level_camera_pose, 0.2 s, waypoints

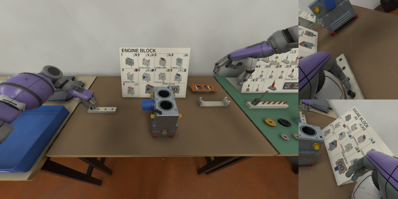R 317 221 346, 0 100 0, -71 0 71, 71, tips 15 4 124, 24 89 125, 6 89 125, -10 40 66. L -335 434 371, -1 100 -1, -100 -1 0, 13, tips 15 -27 124, 15 -66 126, 7 -43 74, -10 -40 66. Base. Head 0 45. Camera 1264, 0 71 71, 100 0 0
R579555337500600500429500571071t500500500i500500500m500500500r500500500 L416609343499600499400499500013t500500500i500500500m500500500r500500500 B500500500 E500500

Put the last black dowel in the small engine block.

Rm500501500 L416608343500600500400500500002t500492501i501510500r500500499
